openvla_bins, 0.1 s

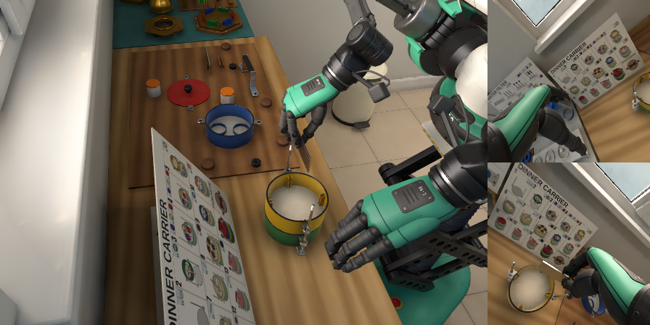R 112 -47 788, -2 68 73, -98 12 -14, 0, tips 15 39 124, 24 51 126, 6 52 125, -10 43 56, -22 41 51. L 184 112 562, -2 67 74, 98 -12 14, 96, tips 15 12 123, 21 -106 124, 4 -106 125, -13 -107 122, -28 -104 102. Base. Camera 802, 2 -67 -74

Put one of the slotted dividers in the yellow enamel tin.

129 143 136 128 128 128 0 128 128 128 128 128 128 128 128 128 128 128 128 128 128 128 128 128 128 128 128 128 255 128 128 128 128 128 128 128 128 128 128 128 128 128 128 128 128 128 128
